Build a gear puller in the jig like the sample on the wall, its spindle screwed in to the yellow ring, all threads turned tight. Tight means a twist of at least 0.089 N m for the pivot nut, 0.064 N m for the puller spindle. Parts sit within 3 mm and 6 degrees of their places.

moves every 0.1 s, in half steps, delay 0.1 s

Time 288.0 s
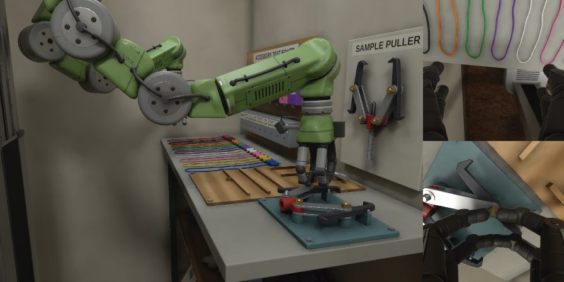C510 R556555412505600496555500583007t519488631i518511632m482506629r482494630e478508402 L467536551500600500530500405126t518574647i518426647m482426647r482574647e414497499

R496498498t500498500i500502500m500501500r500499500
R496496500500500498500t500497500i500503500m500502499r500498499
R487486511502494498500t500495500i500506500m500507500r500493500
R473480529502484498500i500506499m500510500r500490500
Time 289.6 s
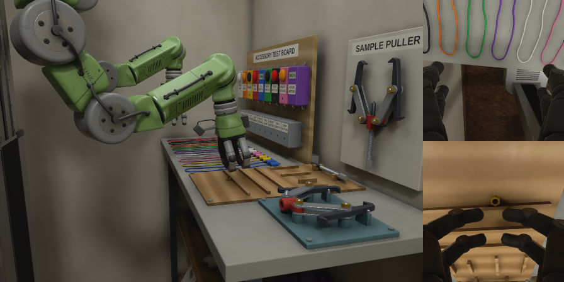C510 R516559456517598504479500598021t519482631i518518631m482517630r482482631e448518407 L467536551500600500530500405126t518574647i518426647m482426647r482574647e415497499

R500500498
hold
hold
hold
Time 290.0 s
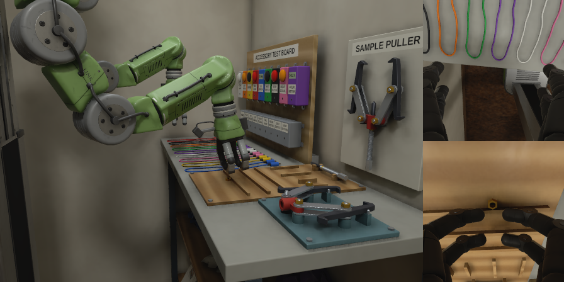C510 R516559456517598504479500598020t519482631i518518631m482517630r482482631e448518406 L467536551500600500530500405126t518574647i518426647m482426647r482574647e415497499

R500508498500498498500
R500518498500496498500
R498524498
R498524498
R498518498
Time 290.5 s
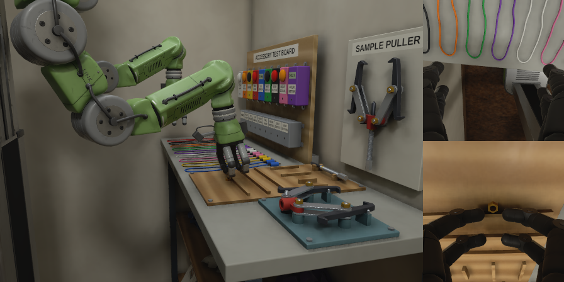C510 R516562456518598504477500597020t519482631i518518631m482517630r482482631e447519406 L467536551500600500530500405126t518574647i518426647m482426647r482574647e415497499

R498514498
hold
hold
hold
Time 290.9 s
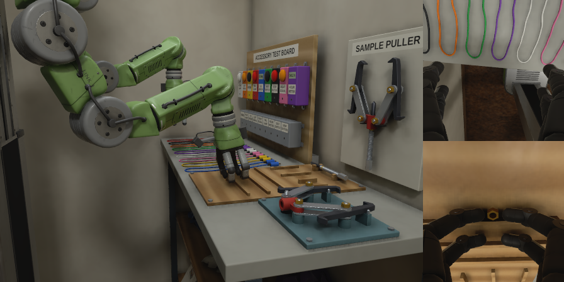C510 R516565456518598504477500597020t519483631i518518630m482517630r482482631e446519405 L467536551500600500530500405126t518574647i518426647m482426647r482574647e414497499

Rt500504500i500495500m500495500r500505500
hold
Rt500504500i500495500m500495500r500505500
Rt500503500i500495500m500495500r500505499
Rt500503500m500495500r500505499
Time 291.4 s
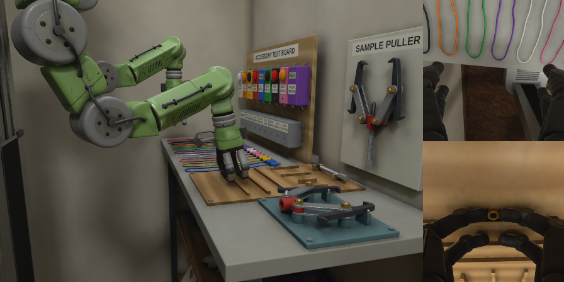C510 R516565456518598504477500597011t519487630i518514630m482512630r482487631e446519405 L467536551500600500530500405126t518574647i518426647m482426647r482574647e415497499

Rt500498500i500501500m500495500r500505500
Rm500495500r500505500
Rm500495500r500505500
Rt500502500i500497499m500499499r500501499
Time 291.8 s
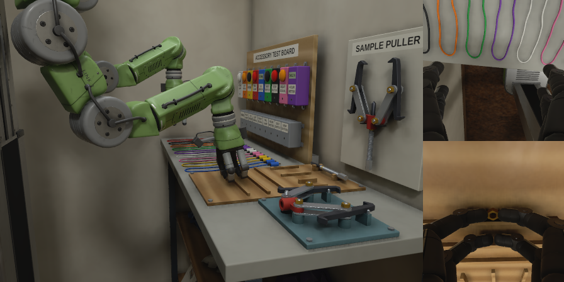C510 R516565456518598504477500597012t519486630i518514630m482507631r482493631e446519405 L467536551500600500530500405126t518574647i518426647m482426647r482574647e415497499

Rt500505499i500493498m500496497r500504497
R500496500
R500488500
R501474494500494500500m500496498r500504498
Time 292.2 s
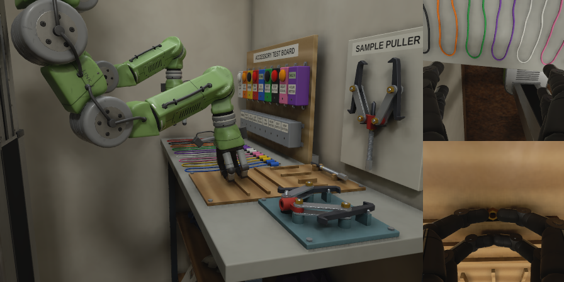C510 R516564457518598504477500597008t519488630i518511630m482506630r482494630e447519406 L467536551500600500530500405126t518574647i518426647m482426647r482574647e415497499

R504462482498484502500t500504499
R514462460498468502500t500504498i500494497
R524470435496446504500
R532476418497430506500
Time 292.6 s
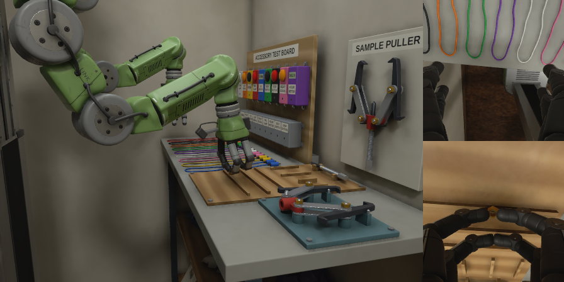C510 R519557449515599507456501590007t519488631i518511631m482506630r482494630e448517404 L467536551500600500530500405126t518574647i518426647m482426647r482574647e415497499

R534478412496424504500
R534480412498422502500
R534480412498422502500
R534478414500422502500
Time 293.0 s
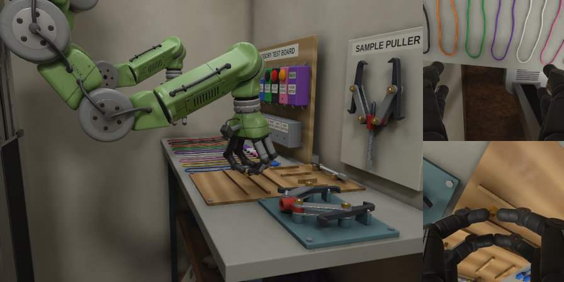C510 R526553432507599512416499554007t519488631i518512631m482506630r482494630e452514401 L467536551500600500530500405126t518574647i518426647m482426647r482574647e415497499

R534480414502422500500
R534480412504422500500
R534480414504422498500
R529490425504432498500
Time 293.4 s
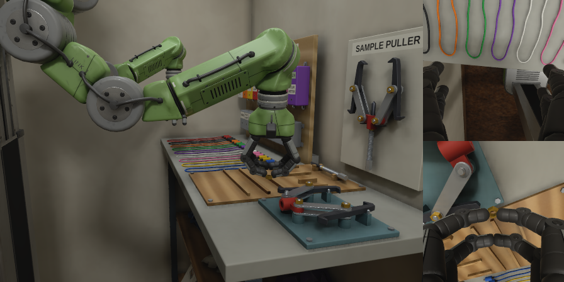C510 R533549414499599516400498502007t519488631i518512631m482506630r482494630e459508397 L467536551500600500530500405126t518574647i518426647m482426647r482574647e414497499

R522508442504448498500
R513516465502468498500
hold
Ri500495498
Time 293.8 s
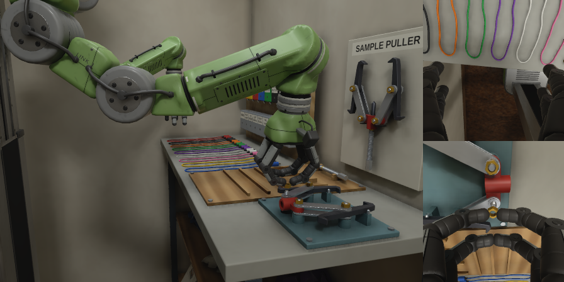C510 R536551406495598518403500477007t519488631i518512631m482506630r482494630e464506395 L467536551500600500530500405126t518574647i518426647m482426647r482574647e414497499

R496498500t500502498i500496498m500497499r500503499
R498498500500500500500
hold
Re498494500
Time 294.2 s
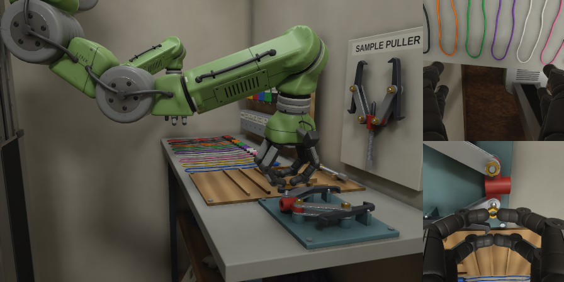C510 R536551406495598518403500477007t519488630i518512631m482506630r482494630e464506395 L467536551500600500530500405126t518574647i518426647m482426647r482574647e414497499

R498500498
hold
hold
R496504500
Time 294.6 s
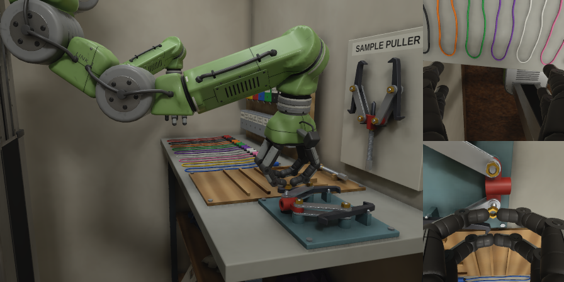C510 R536551406495598518403500477007t519488630i518512631m482506630r482494630e463505395 L467536551500600500530500405126t518574647i518426647m482426647r482574647e414497499

R496508500
R498508498
R500506498500502498500
R500502500500512498500
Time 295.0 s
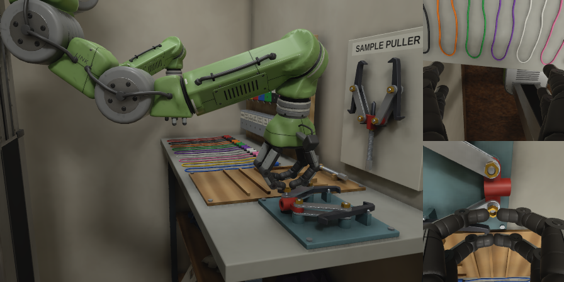C510 R536553406496598518403500477007t519488630i518512631m482506630r482494630e463506395 L467536551500600500530500405126t518574647i518426647m482426647r482574647e414497499

R502502500500530500500
R506502499500564500500
R512500499500596500500
R512500495500614500500
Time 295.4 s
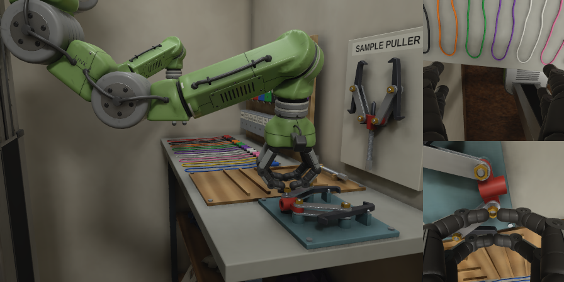C510 R538553406503598517402500518007t519488630i518512630m482506630r482494630e461510395 L467536551500600500530500405126t518574647i518426647m482426647r482574647e414497499

R511500493500618500500t500503499i500495498
R511500489500618500500m500496498r500504498
R509500487500616500500i500494497
R505500485500616500500t500504499m500495497r500505497
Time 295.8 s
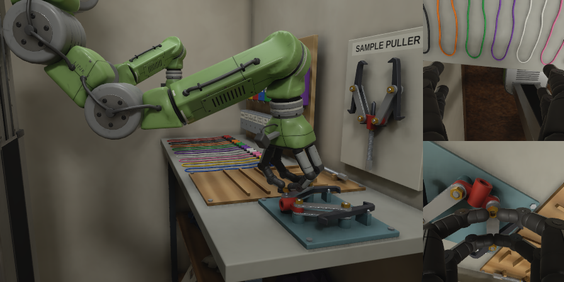C510 R541553404515598509447500585007t519488630i518512631m482506630r482494630e457514396 L467536551500600500530500405126t518574647i518426647m482426647r482574647e414497499

R503502486500616500500
R500502484500618500500
R496502484500618500500
R492502485500618500500
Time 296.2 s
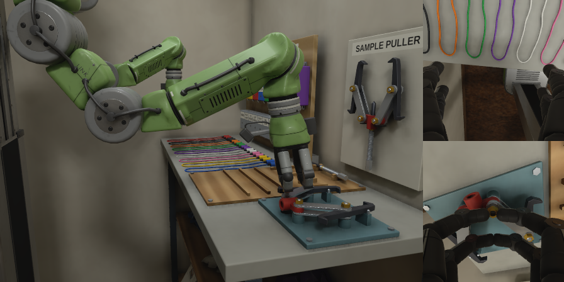C510 R541553400517598495527500596007t519488631i518512631m482506630r482494630e458515397 L467536551500600500530500405126t518574647i518426647m482426647r482574647e414497499

R491502487500618500500
R489502489500616500500
R485502491500616500500
R483502494500618500500
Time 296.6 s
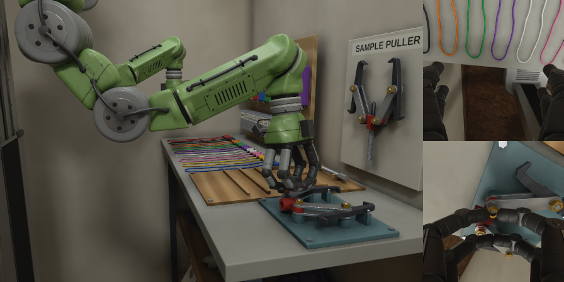C510 R539553397508598484589500545007t519488631i518512631m482506630r482494630e461514399 L467536551500600500530500405126t518574647i518426647m482426647r482574647e415497499

R483502496500618500500
R484502500500616500500
R484502504500616500500
R484502506500618502500
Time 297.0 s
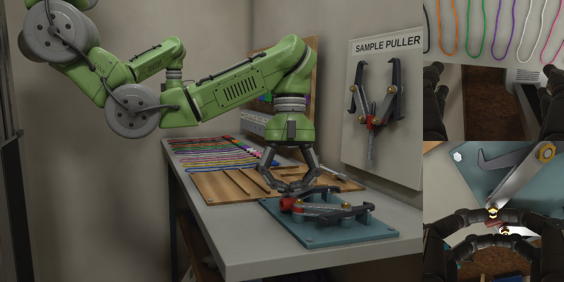C510 R535553397494598483593500465007t519488630i518512631m482506630r482494630e466513399 L467536551500600500530500405126t518574647i518426647m482426647r482574647e414497499

R487502507500610502500
R490502505500572502500
hold
hold
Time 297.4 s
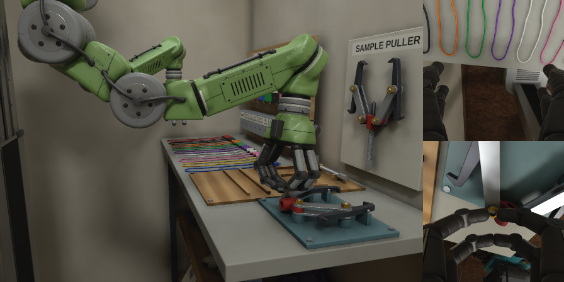C510 R534553399486598489563500422007t519488631i518512631m482506630r482494630e468508398 L467536551500600500530500405126t518574647i518426647m482426647r482574647e415497499

R498500500500500500500
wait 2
R498502498500496500500t500503498i500495497m500496498r500503498
R500502498500488500500t500501499i500498499m500499499r500501499
R504502496500448500500t500499500i500501500m500501500r500499500
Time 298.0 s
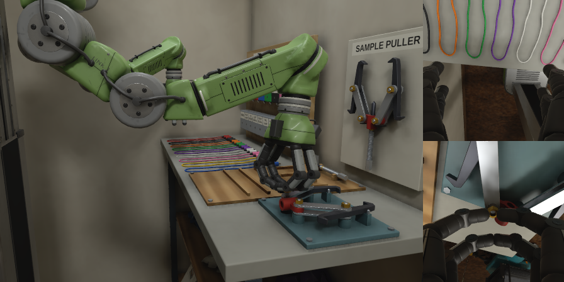C510 R534553399487598489564500423007t519488630i518512630m482506630r482494630e467509398 L467536551500600500530500405126t518574647i518426647m482426647r482574647e414497499

R507500491500404500500t500498500r500499500
R511500491502380500500t500498500i500502500m500502500r500498500
R514500495502376500500t500497500i500503500m500503500r500498500
R514500499500378500500t500496500i500504500m500504500r500496500
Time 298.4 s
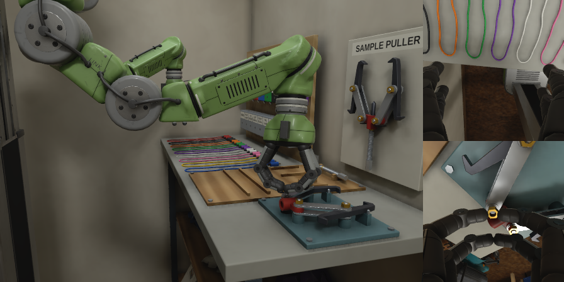C510 R536553397496599483598500479011t519486630i518513631m482508630r482492630e463510399 L467536551500600500530500405126t518574647i518426647m482426647r482574647e414497499

R514498503500378500500t500499500i500502500m500507500r500494500
R513498507502378500500
R513498509502378500500
R509500511500378500500r500498500
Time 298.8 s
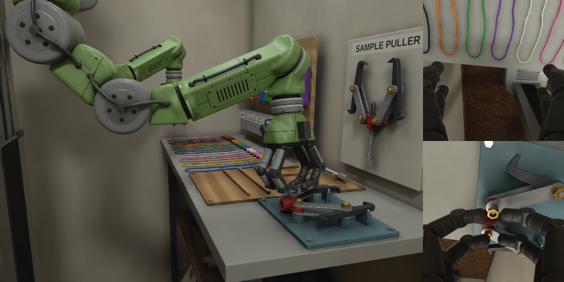C510 R540553398510599487579500561015t519484630i518516631m482514630r482486630e459511398 L467536551500600500530500405126t518574647i518426647m482426647r482574647e414497499

R507500511500378500500
R503498514500378502500
R500500516500378502500
R498498516502378500500
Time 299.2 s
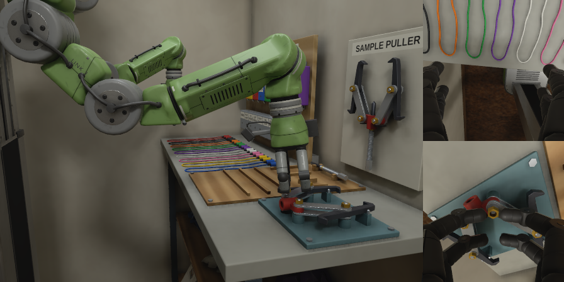C510 R541553401515599499504501600015t519484630i518516631m482515630r482485630e457510397 L467536551500600500530500405126t518574647i518426647m482426647r482574647e414497499

R493500515502378500500
R489498511500378500500
R485500510498378500500
R485498508500376500500
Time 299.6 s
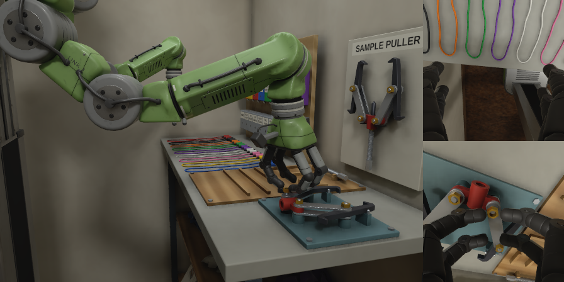C510 R540553405510599511426500568015t519484630i518516631m482515630r482485630e458508396 L467536551500600500530500405126t518574647i518426647m482426647r482574647e414497499

R482498506500376500500
R482498502500376500500
R482500498500378500500
R483498496500378500500
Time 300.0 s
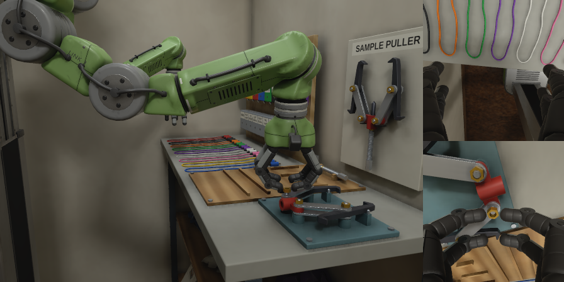C510 R536553406498599515401500487015t519484630i518516631m482515630r482485630e462503396 L467536551500600500530500405126t518574647i518426647m482426647r482574647e414497499

R483498492500378500500
R485498487500376500500
R487500487502384500500
R493498493502424500500
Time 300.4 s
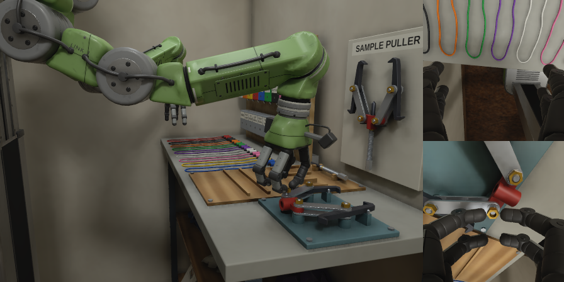C510 R533553404487599508446500416015t519484630i518516631m482515630r482485630e464496396 L467536551500600500530500405126t518574647i518426647m482426647r482574647e414497499

R496498496
hold
R498500498
Rt500503500i500497500m500498500r500502500
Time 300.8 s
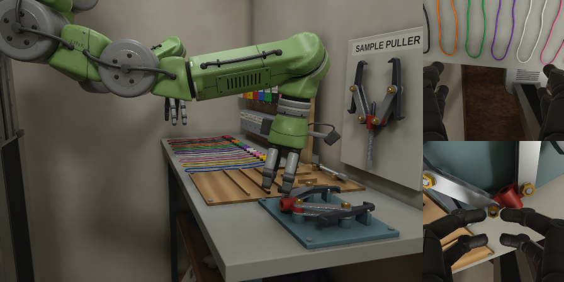C510 R533553403486599505466500406015t519484630i518516631m482515630r482485630e465495396 L467536551500600500530500405126t518574647i518426647m482426647r482574647e414497499

Rt500505500i500495500m500495500r500505500
R498498500500504500500i500495500
R498498502500512500500t500502498i500495497m500495497r500505497
R500500502500526500500r500503498
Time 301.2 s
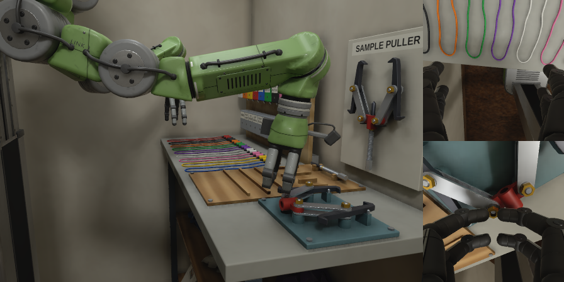C510 R533553403486599506463500407008t519488630i518512631m482510630r482490630e465495396 L467536551500600500530500405126t518574647i518426647m482426647r482574647e414497499

R503500506500562500500t500503498i500495497m500497498r500503498
R507500509500596500500t499504499i500495498m500497499r500503499
R511500509500614500500t499505499i500494498r500503499
R513500509500620500500t500505498i500492497m500497499r500503499
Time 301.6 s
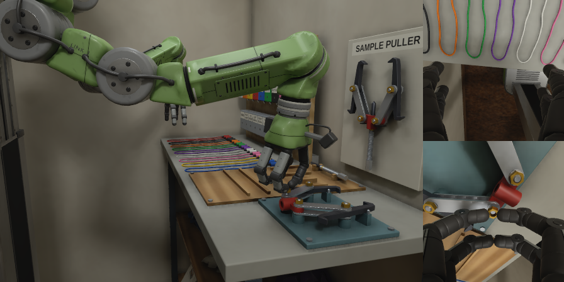C510 R535553405491599513418500443008t518488630i518512630m482507628r482493628e463500396 L467536551500600500530500405126t518574647i518426647m482426647r482574647e414497499

R513500505500620500500t500506497i500490495m500496498r500504498
R514502501500620500500t500507497i500489495m500495498r500505498
R514502499500620500500t500508496i500489494m500495498r500505498
R514502495500620500500t500506497i500490495m500496499r500504499
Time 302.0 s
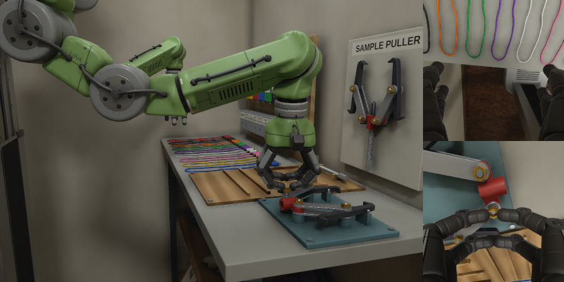C510 R538553406504599514403500525007t518489631i518512631m482506628r482494628e460507396 L467536551500600500530500405126t518574647i518426647m482426647r482574647e414497499

R511502491500620500500t500505497i500492495m500498499r500502499
R511502489500620500500t500504498i500493497m500499500r500501500
R509502487500620500500t500503499i500495498m500501501r500499501
R505502485500620500500m500502501r500498501
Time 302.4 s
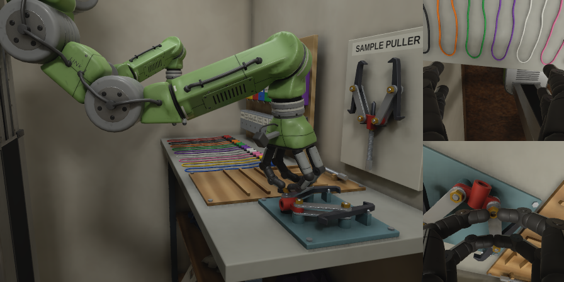C510 R541553403513599507455500589007t518489631i518512631m482507629r482493629e458511396 L467536551500600500530500405126t518574647i518426647m482426647r482574647e415497499

R500502484500620500500t500502499i500496498
R498502482500620500500
R494502482500620500500r500499500
R492502485500620500500
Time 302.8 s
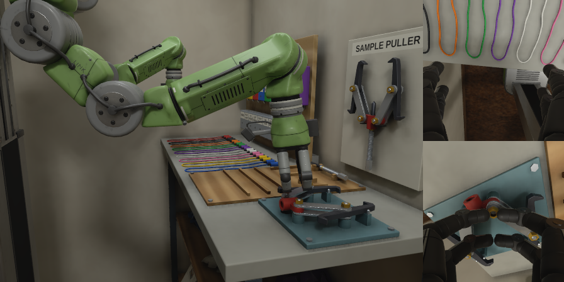C510 R541553400514599495537500593007t518489630i518512631m482508629r482492629e458512397 L467536551500600500530500405126t518574647i518426647m482426647r482574647e415497499

R489502487500620500500r500501500
R487502487500620500500t500503499i499495498m500499500r500502499
R483502492500620500500i499494498m500498499
R483502494498622502500t500504498i499494497
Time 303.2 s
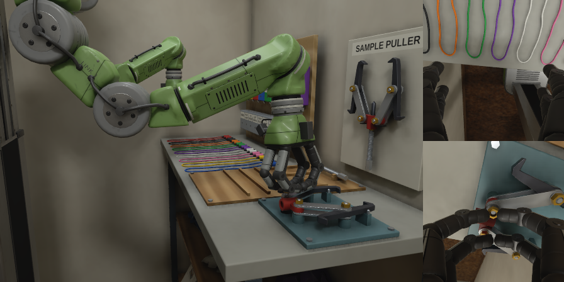C510 R538553397505599486594499533007t518489630i518512631m482508629r482493629e461512398 L467536551500600500530500405126t518574647i518426647m482426647r482574647e415497499

R482502498498622502500i499494497
R482502500500620500500t500503499i499495498
R482502504500618500500i499495498
R484500506500612502500i499495498m500500501
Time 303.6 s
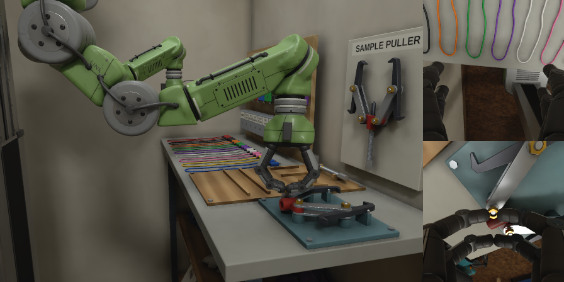C510 R535553398493599487587500451007t518489631i518512631m482507629r482493629e465512398 L467536551500600500530500405126t518574647i518426647m482426647r482574647e414497499

R490502505500574502500i499495498
Ri499495498r500499500
Ri499496498
Rt500502499i499496498m500501499
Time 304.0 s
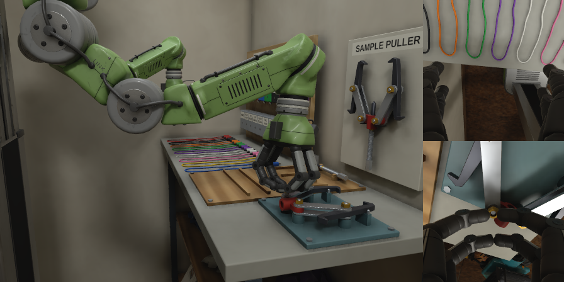C510 R534553399489599491566500425007t518489631i518512631m482507630r482492629e466511398 L467536551500600500530500405126t518574647i518426647m482426647r482574647e414497499

Ri499497499m500501500
R498500498t500501500i500499500m500501500
R498500498498488500500t500499500i500501500
R503502494498446500500i500502500m500501500r500499500
R509502491500404500500t500497500i500503500m500502500r500498500
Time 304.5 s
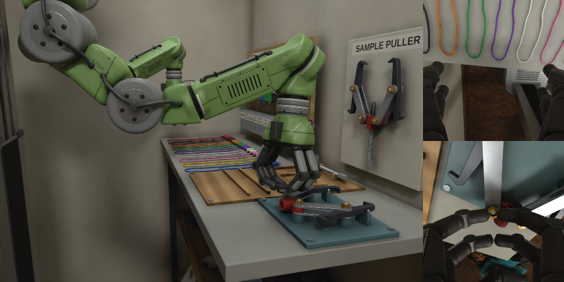C510 R534553398490599488577500436009t518488630i518513631m482508629r482492629e466511398 L467536551500600500530500405126t518574647i518426647m482426647r482574647e414497499

R513500493500382500500t500497500i500503500m500503500r500497500
R514498495500378500500t500497500i500503500m500503500r500497500
R514498499500376500500i500501500m500504500r500496500
R514498503500378500500m500504501r500497501
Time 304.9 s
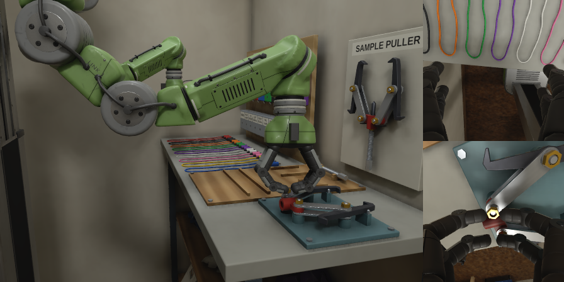C510 R538554397502599485599500516015t518484630i518516631m482512629r482488629e462512398 L467536551500600500530500405126t518574647i518426647m482426647r482574647e414497499

R515498507502378500500r500497501
R513498509502378500500t500501500r500498501
R509500511500376500500
R507498513500378498500r500499501
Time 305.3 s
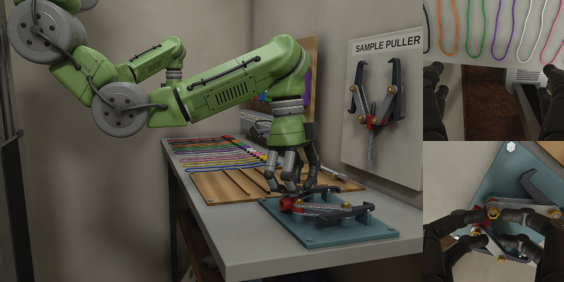C510 R541554399512599492551500586015t518485630i518516631m482515630r482485630e459512397 L467536551500600500530500405126t518574647i518426647m482426647r482574647e414497499

R502500516500378500500
R500498516500378500500
R493500515500378500500
R491498515502376500500
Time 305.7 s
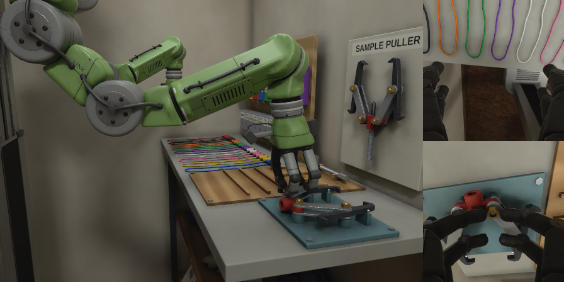C510 R541554403514599504467500594015t518485630i518516631m482515630r482485631e458511396 L467536551500600500530500405126t518574647i518426647m482426647r482574647e414497499

R489498513502376500500
R487498511500378500500
R483500508500378498500
R482498504500376500500
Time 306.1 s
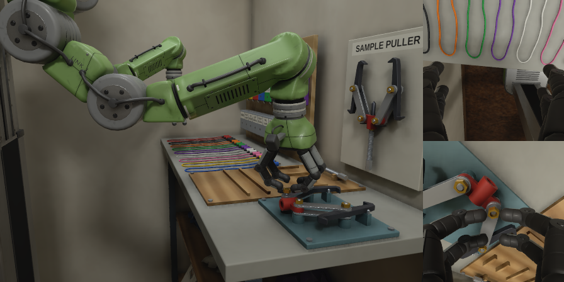C510 R539554406505599514407500536015t518485630i518516631m482515630r482485631e460508396 L467536551500600500530500405126t518574647i518426647m482426647r482574647e414497499

R482498500500376500500
R482498498500376500500
R481500494502376500500
R483498492502376500500
